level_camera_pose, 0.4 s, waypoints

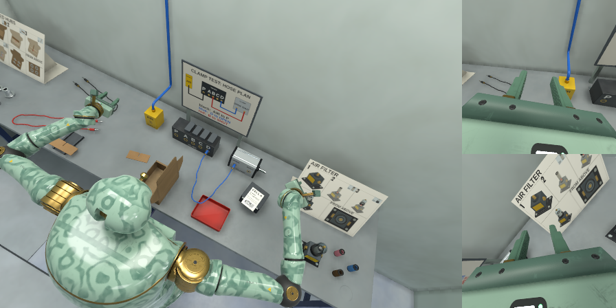R 475 889 436, 58 60 55, 48 30 -83, 42. L -434 887 844, 18 31 93, 92 29 -27, 48. Base. Camera 2064, 14 83 54, 99 -17 0
R619722359558560555548530417042 L392722461518531593592529473048 B500500500

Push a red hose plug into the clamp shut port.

L391721461518532593592529472048 B490581500
